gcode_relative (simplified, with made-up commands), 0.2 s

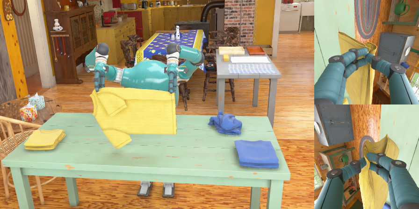R 740 -152 1138, 62 0 -78, -78 0 -62, 0, tips 0 -7 143, 12 8 144, -12 8 145. L 741 236 1131, 61 0 -79, 79 -1 61, 0, tips 0 5 142, 12 -6 145, -12 -5 144. Base. Camera 2310 417 1661, -92 -15 -35, -15 99 -4

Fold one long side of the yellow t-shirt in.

T1 G91 G1 X5.4 Y1.4 Z10.1 A-0.1 B-1.2 C0.1 S0.0
T2 G91 G1 X5.4 Y0.9 Z8.6 A0.2 B-1.6 C-0.1 S0.0
